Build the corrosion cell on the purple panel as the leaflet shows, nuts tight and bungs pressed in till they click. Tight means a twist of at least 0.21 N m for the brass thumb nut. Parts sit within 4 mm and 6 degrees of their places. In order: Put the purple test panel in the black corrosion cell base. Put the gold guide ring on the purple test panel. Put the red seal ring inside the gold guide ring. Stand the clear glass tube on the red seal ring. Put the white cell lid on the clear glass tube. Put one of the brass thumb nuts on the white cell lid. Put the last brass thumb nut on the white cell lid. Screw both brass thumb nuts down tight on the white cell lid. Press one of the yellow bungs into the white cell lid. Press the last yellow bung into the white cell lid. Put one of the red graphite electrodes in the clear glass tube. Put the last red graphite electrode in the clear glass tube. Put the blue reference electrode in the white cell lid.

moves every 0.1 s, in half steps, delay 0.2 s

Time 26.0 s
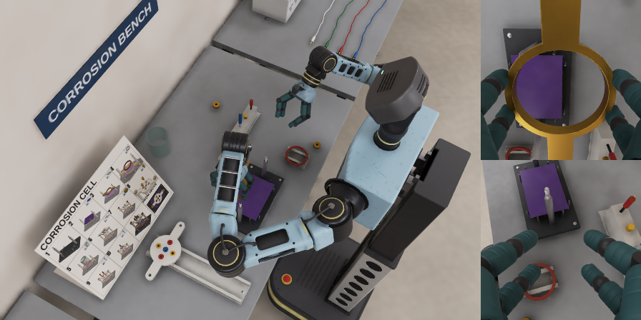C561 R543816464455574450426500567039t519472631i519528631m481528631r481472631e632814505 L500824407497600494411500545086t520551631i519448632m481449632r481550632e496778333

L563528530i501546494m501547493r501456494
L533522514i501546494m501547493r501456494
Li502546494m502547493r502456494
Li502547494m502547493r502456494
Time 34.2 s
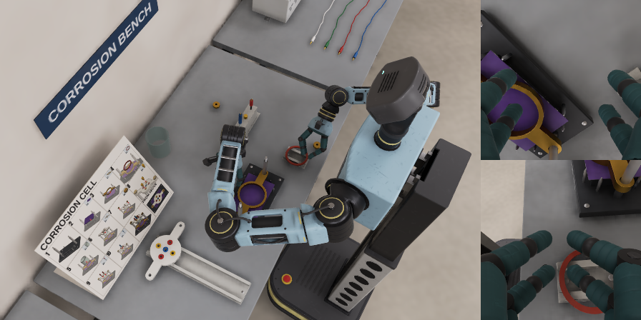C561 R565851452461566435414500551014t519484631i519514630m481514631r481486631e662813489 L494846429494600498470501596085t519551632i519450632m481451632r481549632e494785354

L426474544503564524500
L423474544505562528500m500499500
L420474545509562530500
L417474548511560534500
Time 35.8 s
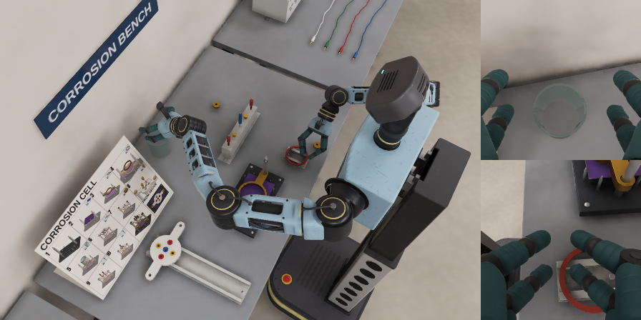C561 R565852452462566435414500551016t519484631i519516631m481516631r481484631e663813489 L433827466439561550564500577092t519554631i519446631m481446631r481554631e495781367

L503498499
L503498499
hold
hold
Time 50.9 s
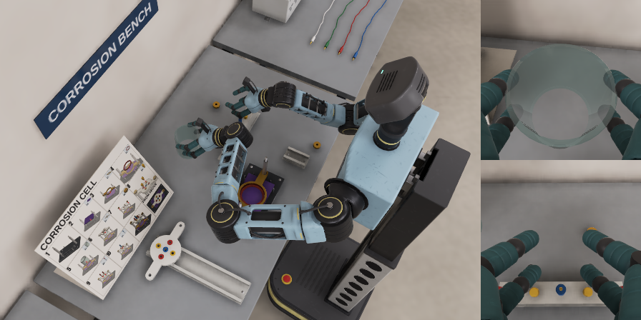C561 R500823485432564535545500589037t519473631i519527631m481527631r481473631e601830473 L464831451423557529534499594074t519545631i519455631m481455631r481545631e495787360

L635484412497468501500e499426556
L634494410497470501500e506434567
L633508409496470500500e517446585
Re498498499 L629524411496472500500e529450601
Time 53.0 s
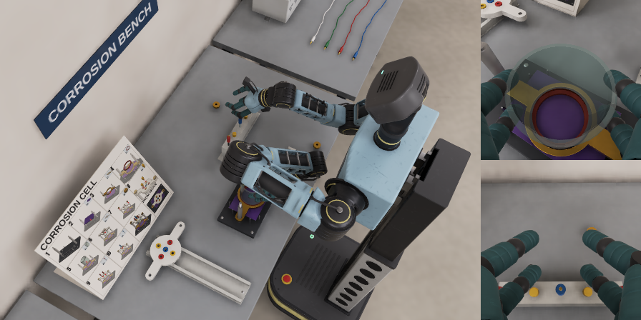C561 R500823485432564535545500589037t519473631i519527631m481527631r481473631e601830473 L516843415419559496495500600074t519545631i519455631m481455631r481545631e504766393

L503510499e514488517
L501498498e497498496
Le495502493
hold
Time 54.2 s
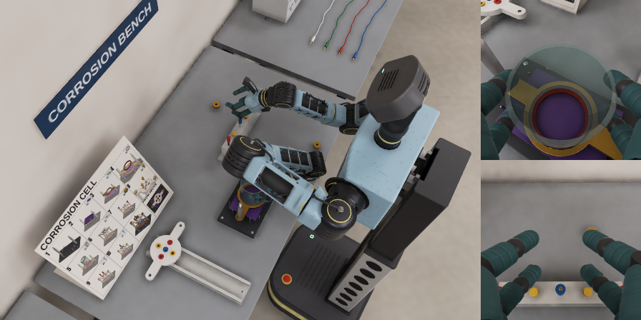C561 R500823485432564535545500589037t519473631i519527631m481527631r481473631e602829473 L516843415419559496495500600074t519545631i519455631m481455631r481545631e505764395

L501504498e509490509
L501508498e507498508
L501510498
L504512497
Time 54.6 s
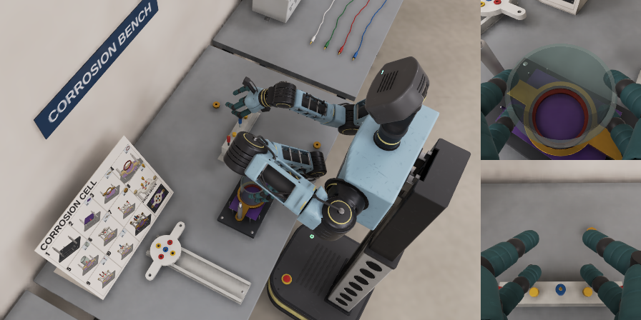C561 R500823485432564535545500589037t519473631i519527631m481527631r481473631e601830473 L516843415419559496495500600074t519545631i519455631m481455631r481545631e507761397

hold
hold
hold
L501500498t499479498i501532495m501534495r501468495
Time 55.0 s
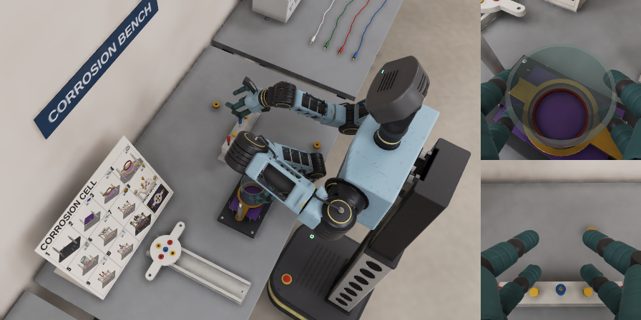C561 R500823485432564535545500589037t519473631i519527631m481527631r481473631e602830473 L516845415419559496495500600074t519545631i519455631m481455631r481545631e507762398

Lt500492500i500512500m500513500r500487500
L501498498t500501500i500499500m500499500r500501500
Lt500503500i500497500m500497500r500503500
Lt500504500i500496500m500495500r500504500
Lt500506500i500494500m500493500r500507500
Li500494500m500495500
Li500496500r500503500
hold
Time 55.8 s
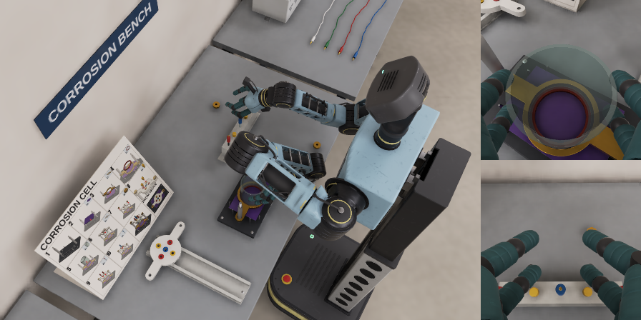C561 R500823485432564535545500589037t519473631i519527631m481527631r481473631e602830473 L516845415419559496495500600086t519551631i519449631m481448631r481551631e507762398

hold
L503478499
L503456499e501454494
L501432498e506430489
L500420500e512408486
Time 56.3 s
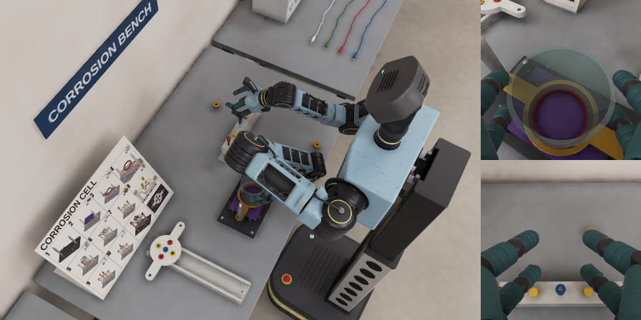C561 R500823485432564535545500589037t519473631i519527631m481527631r481473631e602830473 L516843415419559496495500600090t519553631i519447631m481447631r481553631e507762398

L496414498498496499500e513402477
L486414497499492497500t500506500i500494500m500494500r500506500e503410458
L458426493500478491500
L426442489501464485500
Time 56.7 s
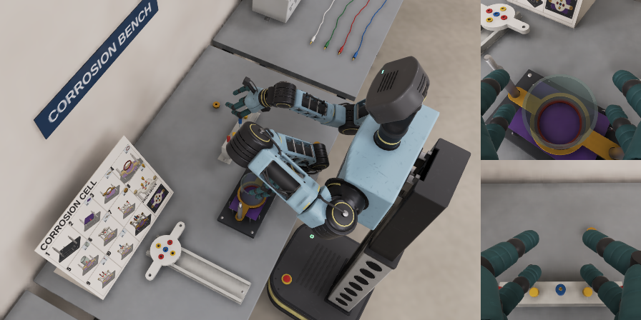C561 R500823485432564535545500589037t519473631i519527631m481527631r481473631e601830473 L516830415420560496495500600091t519554631i519447631m481447631r481553631e509748395

L396466482505450478500
L379486475507442474500
L374506467511440472500
L375518461514440471500
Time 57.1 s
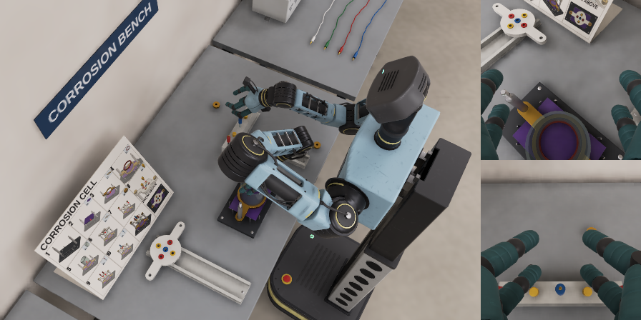C561 R500823485432564535545500589037t519473631i519527631m481527631r481473631e602830473 L503821413429567480473500596102t519559631i519441631m481441631r481559631e504738380

L376528455518440471500
L379536447522440473500e471558407
L382546437525442475500e475572404
L383554426528444474500e482582401
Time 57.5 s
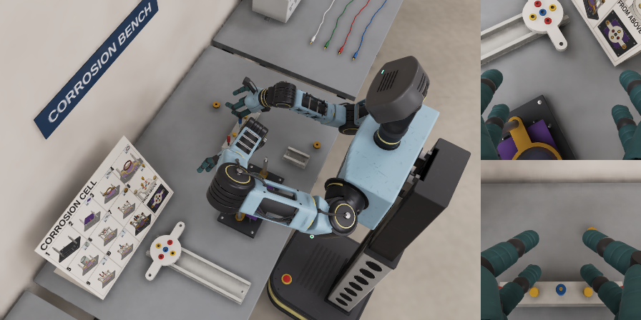C561 R500823485432564535545500589037t519473631i519527631m481527631r481473631e602830473 L482825406453581465441501580102t519559631i519441631m481441631r481559631e497742362

L389560416531448476500
L395566404533454477500
L407572394537466479500
L418574391536478481500
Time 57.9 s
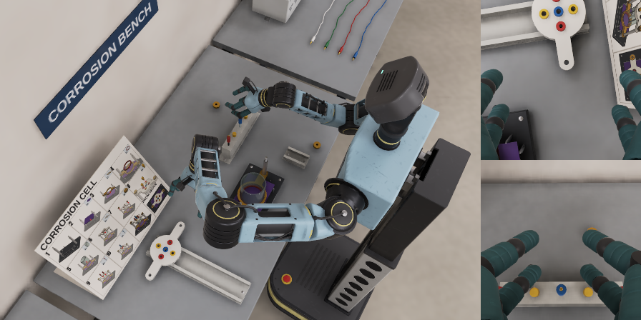C561 R500823485432564535545500589037t519473631i519527631m481527631r481473631e602830473 L463834394479592468418501557102t519559631i519441631m481441631r481559631e494754345

L434572393534490484500
L448568400530496487500
L466556420524498490500
L479542443516500495500
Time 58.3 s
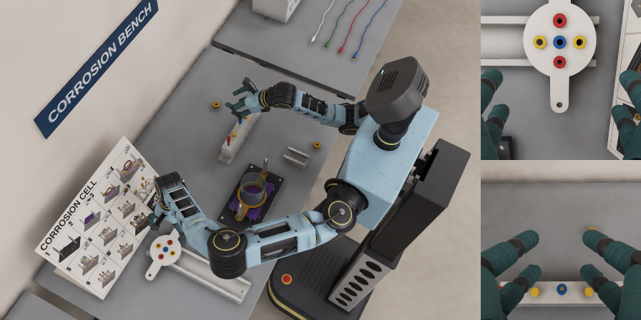C561 R500823485432564535545500589037t519473631i519527631m481527631r481473631e602830473 L449847377494599486411501546102t519559631i519441631m481441631r481559631e497763331

L492524468510500499500
hold
hold
hold
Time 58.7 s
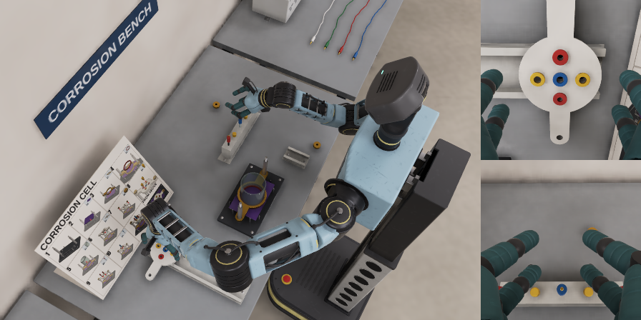C561 R500823485432564535545500589037t519473631i519527631m481527631r481473631e602830473 L445854367498600495411500545102t519559631i519441631m481441631r481559631e499767324

hold
hold
hold
L505498503
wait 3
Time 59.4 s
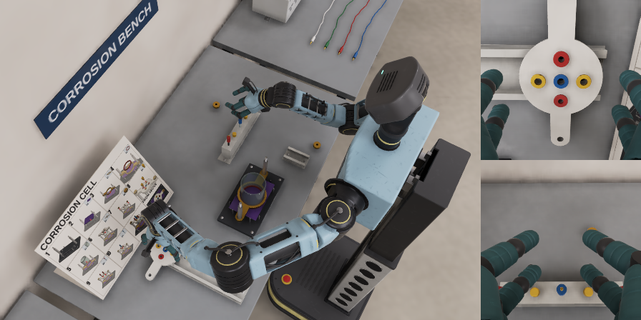C561 R500823485432564535545500589037t519473631i519527631m481527631r481473631e602830473 L445854367498600496411500545102t519559631i519441631m481441631r481559631e499767324

hold
L502510501
L500526500
L500538500
L501542498
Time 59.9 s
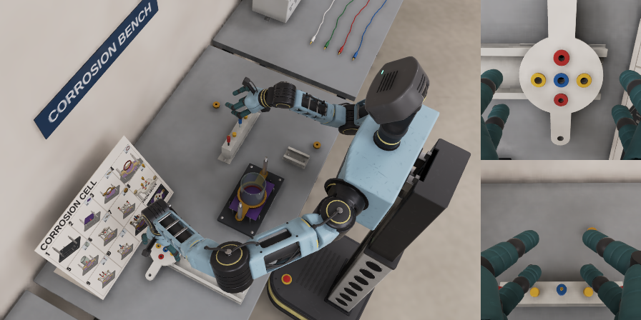C561 R500823485432564535545500589037t519473631i519527631m481527631r481473631e602830473 L445855368498600495411500545102t519559631i519441631m481441631r481559631e499768324

L504540500
L504536500t500494500i500505500m500506500r500495500
L504524502t500495501i500504501m500504501r500497501
Lt500487502i500519502m500519502r500481502
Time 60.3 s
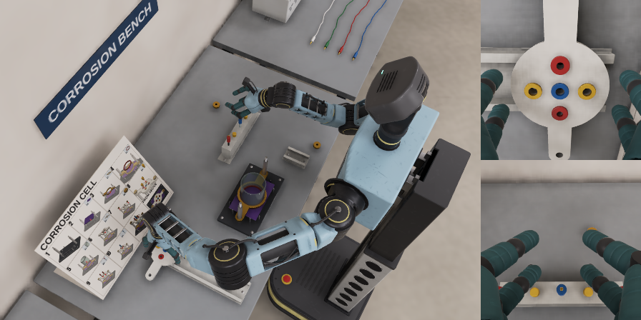C561 R500823485432564535545500589037t519473631i519527631m481527631r481473631e602830473 L445862367498600495411500545102t519559631i519441631m481441631r481559631e498770327

L502502501t500495500i500504500m500504500r500496500
Lt499500500i500500499m500500499r500501500
Lt500489501i500518501m500518501r500483501
Lt500476500i500538498m500538498r500464498
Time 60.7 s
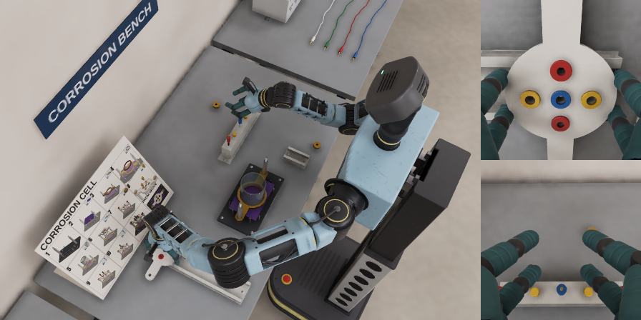C561 R500823485432564535545500589037t519473631i519527631m481527631r481473631e602830473 L445865367498600495411500545090t519553632i519447632m481447632r481553632e498771328

Lt500469498i500547494m500547494r500454494
Li500546494
Lm500546494
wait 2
L507478508
L513456521e499478497
L526428548
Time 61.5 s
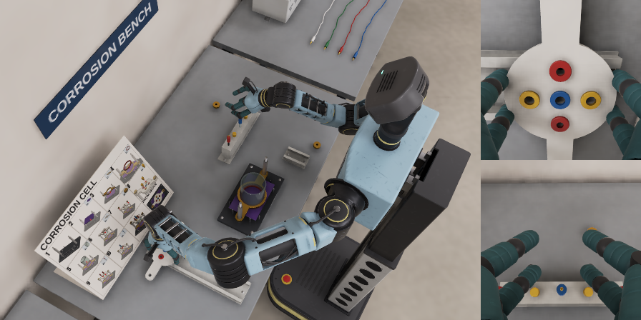C561 R500823485432564535545500589037t519473631i519527631m481527631r481473631e602830473 L445865367498600495411500545086t519550632i519448632m481448632r481550632e498772328

L540412572
L559404592
L575404601
L591408600
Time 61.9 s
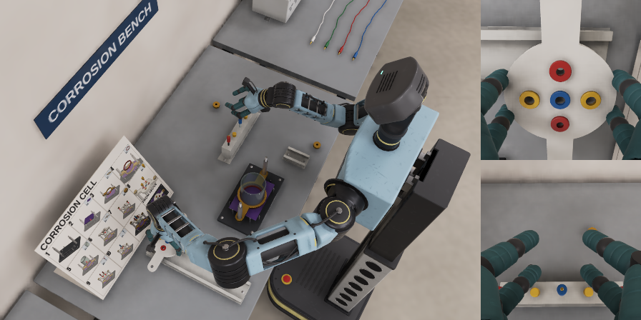C561 R500823485432564535545499589037t519473631i519527631m481527631r481473631e602830473 L448856374497600496411500545086t519550632i519448632m481448632r481550632e498767327

L602414597499502497500e493464526
L613420589e493462530
L622428585
L631434577
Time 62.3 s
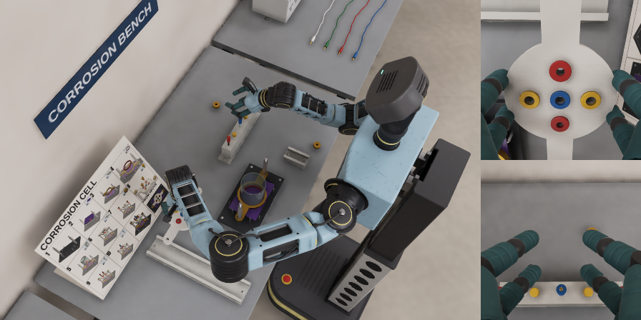C561 R500823485432564535545500589037t519473631i519527631m481527631r481473631e602830473 L462840391497600495411499545086t519550632i519448632m481448632r481550632e498761329

L639442572
L645452564
L649460557
L647476549e492472560
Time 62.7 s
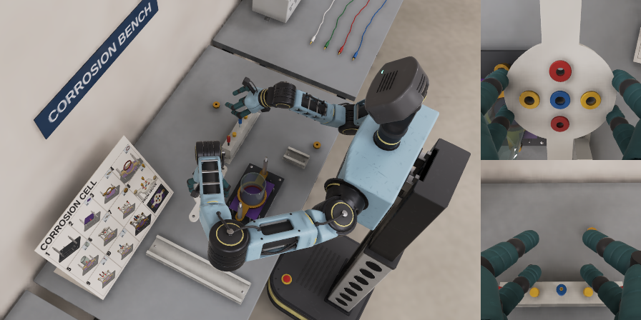C561 R500823485432564535545500589037t519473631i519527631m481527631r481473631e601830473 L483829404497600495411500546086t519550632i519448632m481448632r481550632e497756334

L637490541
L605510528
L573522517
L539522508
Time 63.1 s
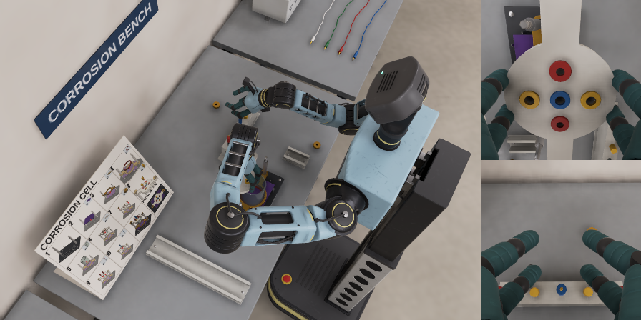C561 R500823485432564535545500589037t519473631i519527631m481527631r481473631e601830473 L504824413497600495411500546086t519550632i519448632m481448632r481550632e495751343

hold
hold
hold
hold
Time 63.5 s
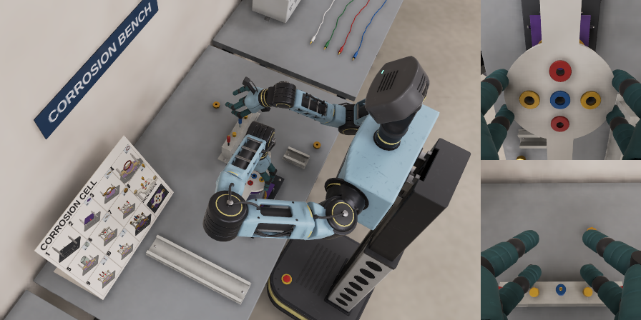C561 R500823485432564535545500589037t519473631i519527631m481527631r481473631e601830473 L516828416498600495411500546086t519550632i519448632m481448632r481550632e494751349

hold
L502502501
L502506501
L502510501
L502512501
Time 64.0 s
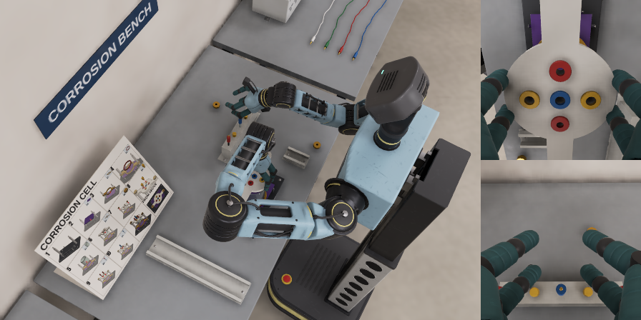C561 R500823485432564535545500589037t519473631i519527631m481527631r481473631e601830473 L516828416498600495411501546086t519550632i519448632m481448632r481550632e494751349

L502512501
L503510499
L503510499502500501500
L503510499
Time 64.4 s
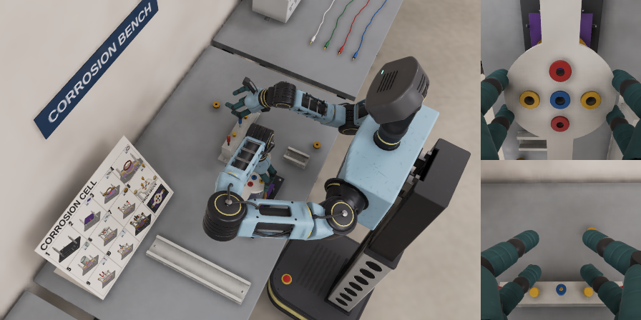C561 R500823485432564535545500589037t519473631i519527631m481527631r481473631e601830473 L516830416498600495411501546086t519550632i519448632m481448632r481550632e494752349

L503512499
L503512499
L503510499
L503510499
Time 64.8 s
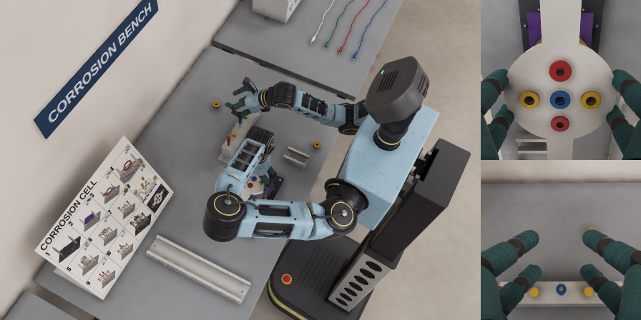C561 R500823485432564535545500589037t519473631i519527631m481527631r481473631e601830473 L516833416498600496411500546086t519550632i519448632m481448632r481550632e494753349

L503510499
L503512499
L502510501
L502510501
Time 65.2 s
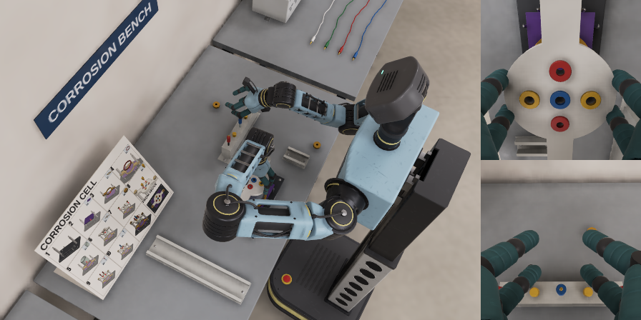C561 R500823485432564535545500589037t519473631i519527631m481527631r481473631e601830473 L516835416498600496411500546086t519550632i519448632m481448632r481550632e494754350

hold
L504502500
L503498499
hold
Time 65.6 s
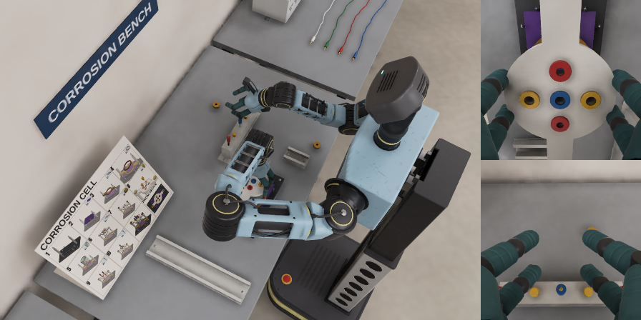C561 R500823485432564535545500589037t519473631i519527631m481527631r481473631e601830473 L516836416498600496411500546086t519550632i519448632m481448632r481550632e493755350

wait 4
Lt499478500i500536498m500536498r500467498
Lt500493501i500512501m500512501r500489501
Lt500501500i500499500m500499500r500501500
Lt500503500i500497500m500497500r500503500
Lt500505500i500495500m500495500r500505500
Lt500507500i500494500m500494500r500506500
Li500496500m500496500
Li500499499r500503499
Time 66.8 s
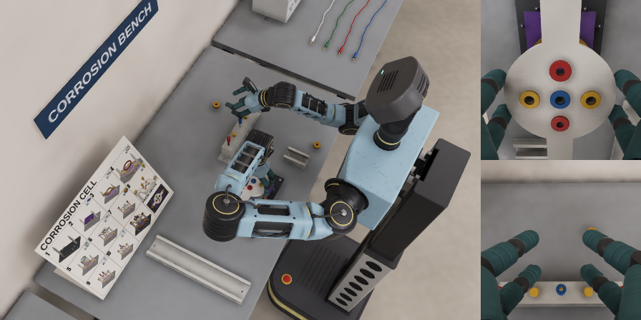C561 R500823485432564535545500589037t519473631i519527631m481527631r481473631e601830473 L516836416498600496411500546095t519555631i519444632m481444632r481555632e493755350

Lt499500500r500501499
hold
hold
Li500499500
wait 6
R496500511500496500500 L503480499
R486506526498490499500 L501464498
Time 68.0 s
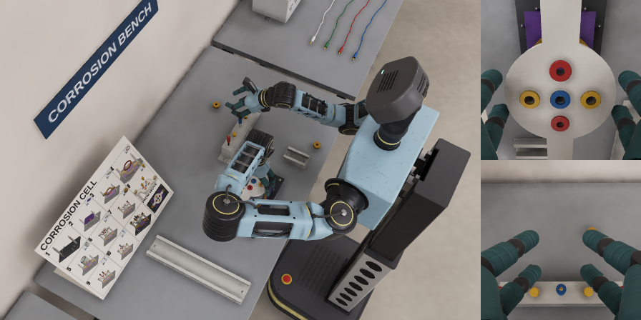C561 R500823485432564535545500589037t519473631i519527631m481527631r481473631e601830473 L516836416498600496411500546102t518559631i519441631m481441632r481559631e493755350

R474522547499482497500 L496454495497506501500
R463540564498474495500 L486456492495516502500t500495500i500507500m500504500r500494500
R453560581498468495500 L468462487490532506500t500489500i500513500m500511500r500488500
R447574592497466494500 L453466481488546509500t500489500
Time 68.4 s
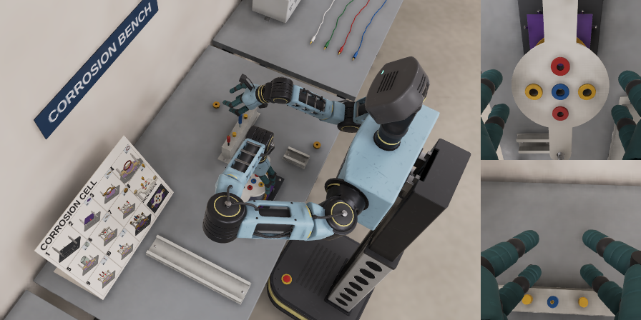C561 R498825489431565531541500591037t519473631i519527631m481527631r481473631e601829475 L515832415498600496412500547102t518559631i519441631m481441632r481559631e494753349

R445584595496464495500 L443472475486556513500t500489500i500512500m500510499r500489500
R446588594497464496500 L440476472486560513500t500489500i500512500m500510499r500489500
R454586584497468496500 L438478471485560515500t500489500i500512500m500510500r500488500
R463580571499474497500 L438480471486562517500t500489500i500512500m500512500r500489500
